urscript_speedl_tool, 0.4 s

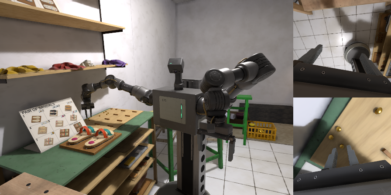R -566 516 1627, 0 100 0, 89 0 45, 28. L 247 377 648, 0 100 0, -72 0 69, 110. Base. Camera 568, -1 22 98, 100 5 0

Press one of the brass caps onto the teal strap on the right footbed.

speedl(in_tool([0.000, -0.002, 0.051, 0.00, 0.00, 0.01]), a=5) # right
rq_move(190) # right
speedl(in_tool([0.000, 0.000, 0.000, 0.00, 0.00, 0.00]), a=5) # left
rq_move(0) # left
set_base([0.000, 0.000, 0.000])
